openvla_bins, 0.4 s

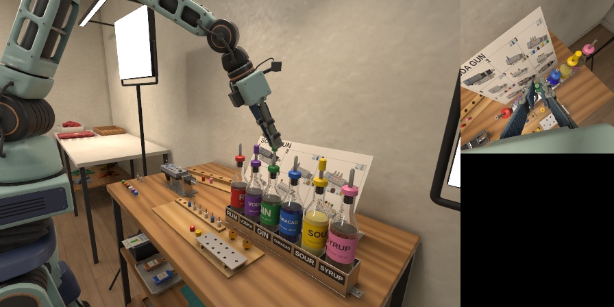R 117 -36 610, 47 81 36, 30 23 -92, 14. Base. Camera 422, 1 -97 -24

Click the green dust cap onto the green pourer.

128 141 131 128 128 128 0 128 128 128
